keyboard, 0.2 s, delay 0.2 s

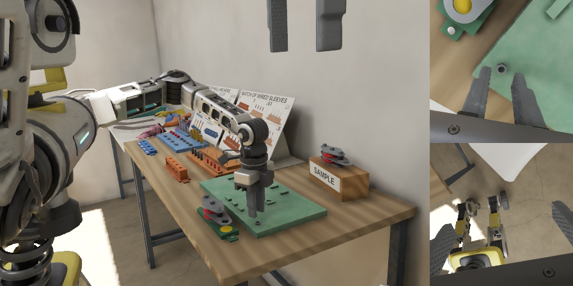R 89 -2 362, 0 100 0, 18 0 -98, 110. L 72 408 777, -1 100 1, 65 0 76, 25. Base. Camera 1308, -2 27 96, 100 9 0

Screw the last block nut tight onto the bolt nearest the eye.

-
